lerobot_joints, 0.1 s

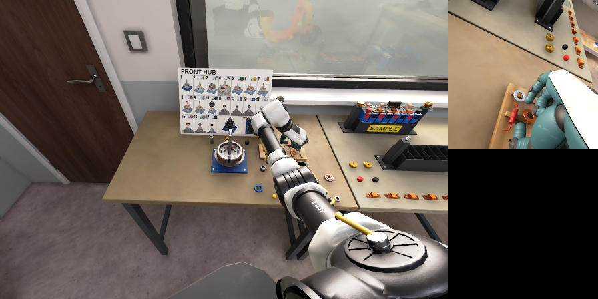R joints 39 25 49 -18 -97 113, 468 -574 45, 12 -9 -99, -62 -78 0, 18, tips 17 24 107, 17 70 107, 6 44 75, -10 40 66, -21 39 60. Torso joints 400. Base. Head -27 46. Camera 68 -42 653, 61 -31 -73, -45 -89 0
{"j1.pos": 39.0, "j2.pos": 25.1, "j3.pos": 49.4, "j4.pos": -17.9, "j5.pos": -97.2, "j6.pos": 112.7, "grip.pos": 19, "thumb_x.pos": 16.5, "thumb_y.pos": 23.8, "thumb_z.pos": 106.5, "index_x.pos": 17.0, "index_y.pos": 70.0, "index_z.pos": 107.4, "middle_x.pos": 6.4, "middle_y.pos": 43.8, "middle_z.pos": 74.5, "ring_x.pos": -9.7, "ring_y.pos": 40.1, "ring_z.pos": 65.7, "little_x.pos": -20.8, "little_y.pos": 38.8, "little_z.pos": 59.6, "t1.pos": 399.9, "forward.pos": 0.0, "left.pos": 0.0, "turn_left.pos": 0.0, "pan.pos": -27.0, "tilt.pos": 46.1}

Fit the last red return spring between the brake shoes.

{"j1.pos": 41.2, "j2.pos": 24.5, "j3.pos": 43.2, "j4.pos": -18.8, "j5.pos": -93.3, "j6.pos": 114.2, "grip.pos": 18, "thumb_x.pos": 16.8, "thumb_y.pos": 24.3, "thumb_z.pos": 105.8, "index_x.pos": 16.9, "index_y.pos": 69.8, "index_z.pos": 107.6, "middle_x.pos": 5.6, "middle_y.pos": 43.8, "middle_z.pos": 74.7, "ring_x.pos": -9.7, "ring_y.pos": 40.1, "ring_z.pos": 65.4, "little_x.pos": -20.8, "little_y.pos": 38.9, "little_z.pos": 59.6, "t1.pos": 399.9, "forward.pos": 0.0, "left.pos": -0.1, "turn_left.pos": 0.0, "pan.pos": -27.0, "tilt.pos": 46.1}
